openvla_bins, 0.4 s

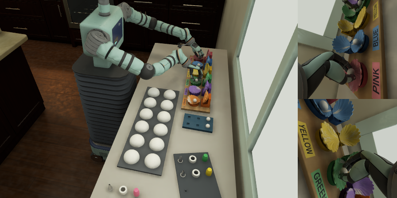R 311 -130 1509, 19 93 30, 98 -19 -3, 18, tips 14 22 105, 18 52 106, 4 52 106. L 373 -316 1721, 39 60 70, -62 -39 68, 18, tips 12 -22 104, 17 -53 105, 3 -52 105. Base. Camera 1811, -1 -75 -66

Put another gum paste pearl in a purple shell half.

128 108 109 128 128 128 134 127 118 127 128 140 127 128 140 127 127 122 123 128 128 128 139 128 139 128 128 117 128 128 115 128 128 128 128
